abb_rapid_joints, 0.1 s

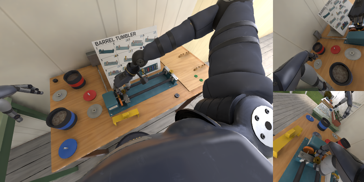R joints 112 42 -131 122 107 -24 -24, 400 -80 922, 0 0 -100, 10 100 0, 20, tips 15 28 124, 24 62 125, 6 63 125, -10 42 56, -22 42 51. L joints 64 87 -54 129 88 -63 13, 430 300 1041, 0 0 -100, -87 50 0, 96, tips 15 12 123, 21 -106 124, 4 -106 125, -13 -107 122, -28 -104 102. Torso joints 688. Base. Camera 112 -30 1385, 47 -22 -85, -43 -90 0
T_ROB_R: MoveAbsJ [112.2,42.5,-131.2,122.2,107.1,-24.1,-23.5], vmax, fine, tool0;
T_ROB_R: g_MoveTo 19.6;
T_ROB_R: Set_thumb [15.2,27.8,124.0];
T_ROB_R: Set_index [24.2,61.9,125.1];
T_ROB_R: Set_middle [6.0,62.9,125.5];
T_ROB_R: Set_ring [-9.8,41.7,56.5];
T_ROB_R: Set_little [-21.9,41.8,51.2];
T_ROB_L: MoveAbsJ [64.5,87.1,-53.9,128.6,87.9,-62.8,12.7], vmax, fine, tool0;
T_ROB_L: g_MoveTo 96.0;
T_ROB_L: Set_thumb [15.1,12.0,123.1];
T_ROB_L: Set_index [21.1,-105.7,124.2];
T_ROB_L: Set_middle [4.0,-106.2,125.3];
T_ROB_L: Set_ring [-12.5,-106.9,121.6];
T_ROB_L: Set_little [-28.1,-104.4,102.2];
Set_torso [688.3];
Set_base [0.0,0.0,0.0];

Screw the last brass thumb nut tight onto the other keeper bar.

T_ROB_R: MoveAbsJ [119.0,37.9,-140.1,124.8,95.0,-15.2,-3.0], vmax, fine, tool0;
T_ROB_R: g_MoveTo 4.6;
T_ROB_R: Set_thumb [15.3,46.9,119.0];
T_ROB_R: Set_index [22.3,53.5,122.6];
T_ROB_R: Set_middle [6.1,53.2,121.5];
T_ROB_R: Set_ring [-9.9,42.2,56.0];
T_ROB_R: Set_little [-21.6,42.0,50.8];
T_ROB_L: MoveAbsJ [64.2,87.1,-54.2,128.5,87.6,-62.5,12.7], vmax, fine, tool0;
Set_torso [690.2];
